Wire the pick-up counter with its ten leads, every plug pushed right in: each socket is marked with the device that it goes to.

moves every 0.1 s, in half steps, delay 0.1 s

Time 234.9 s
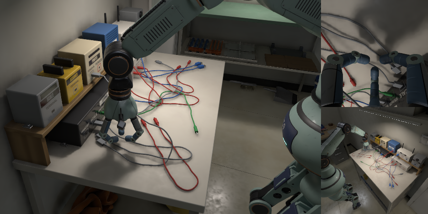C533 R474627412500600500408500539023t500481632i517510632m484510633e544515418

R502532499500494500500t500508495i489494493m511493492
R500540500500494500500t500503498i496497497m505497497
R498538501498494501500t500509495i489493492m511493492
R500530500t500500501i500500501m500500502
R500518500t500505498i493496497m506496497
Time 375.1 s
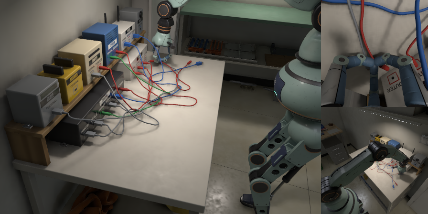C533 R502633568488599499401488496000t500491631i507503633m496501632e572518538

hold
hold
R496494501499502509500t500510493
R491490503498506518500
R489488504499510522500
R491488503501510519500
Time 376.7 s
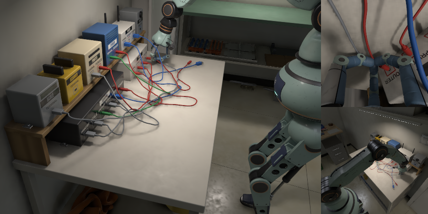C533 R498631570472596501404472504000t500491631i507502633m496501632e574515539

R493504505t500516488i475487474m521489477
Rt500518485i473486470m524489473
R494500502t500520483i471485466m526487469
Rt500522481i469484462m527486465
hold
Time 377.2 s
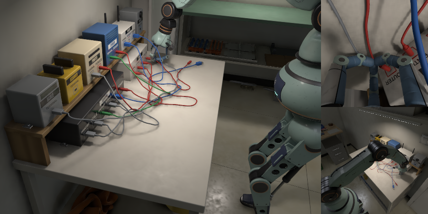C533 R498632570472596501404472504000t500491631i507502633m496500632e574516539

R494500502502502499500
R494500502501504497500
R494498502499508498500
R491498503
R488498502
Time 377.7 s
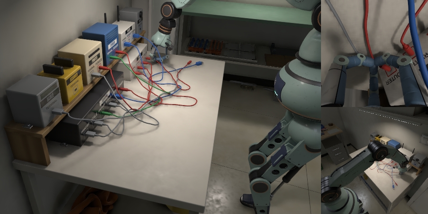C533 R498632570473596502404473508000t500491631i507502633m496500632e573516539

R484500504
R481498505
R479498506
R483500506
R479500508
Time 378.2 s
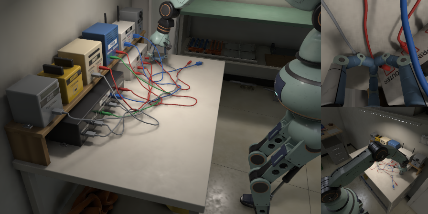C533 R496632570474596501404473508000t500491631i507502633m496500632e573518539

R477502508
R477506508
R479508506
R479500506
R479494506
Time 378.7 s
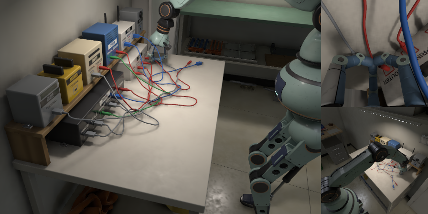C533 R496632570473596501404473508000t500489631i507500633m496498632e572518539

R485496505
R491500505
R495502504
R499502503m527488466
hold
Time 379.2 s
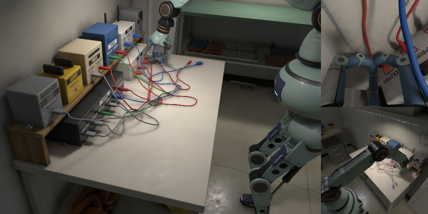C533 R496632570473596502404473508000t500490631i507501633m496499632e573517539

hold
Rt500522481i470485463
Rt500515487i477489474m520491477
Rt500502496i494499491m503501493
Rt500492501i508507499m489509500
Rt500490502i510508500m487511501
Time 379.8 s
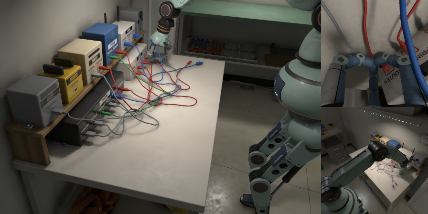C533 R496632570473596502404473508002t500489629i510503631m493501630e573517539

Rt500489504i509509501m487511503
Rt500495502i506505501m493505502
Rt500499501i502501501m498501501
Rm501499500
Ri499499500
hold
Rt500501499
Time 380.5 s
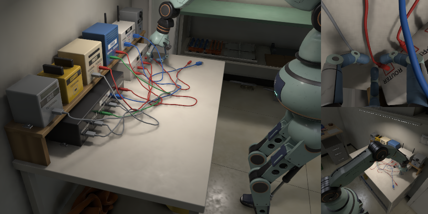C533 R496632571473596502404473508023t500480633i517510633m483510633e573517539

hold
R502498499
R506494500
R511486502
R519476510
R526472518499502498500
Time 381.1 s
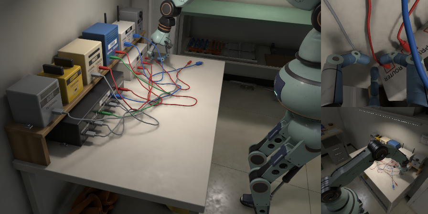C533 R498629571473596502404473508023t500481632i517510633m483510632e575514539

R537478525497512491500
R546488532491522482500
R547498530490534474500
R545508524493542469500
R533508516496536472500
